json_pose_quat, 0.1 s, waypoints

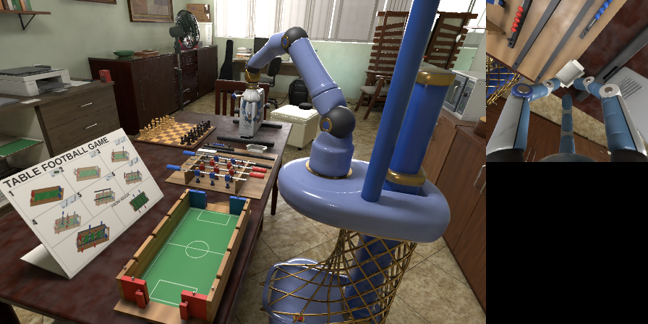R 445 -377 192, -1 5 -100, 12 -99 -5, 26, tips 0 -21 147, 18 10 146, -18 11 147. Base. Camera 130 911 620, 23 -86 -45, -96 -27 3
{"arm": {"position": [0.445, -0.377, 0.192], "rotation": [0.025, -0.998, -0.061, 0.002], "gripper": 0.026, "thumb": [0.000, -0.021, 0.147], "index": [0.018, 0.010, 0.146], "middle": [-0.018, 0.011, 0.147]}, "base": [0.000, 0.000, 0.000]}

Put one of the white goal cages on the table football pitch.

{"arm": {"position": [0.443, -0.378, 0.191], "rotation": [0.029, -0.998, -0.053, 0.001], "gripper": 0.032, "thumb": [0.000, -0.026, 0.147], "index": [0.022, 0.012, 0.147], "middle": [-0.022, 0.012, 0.147]}}
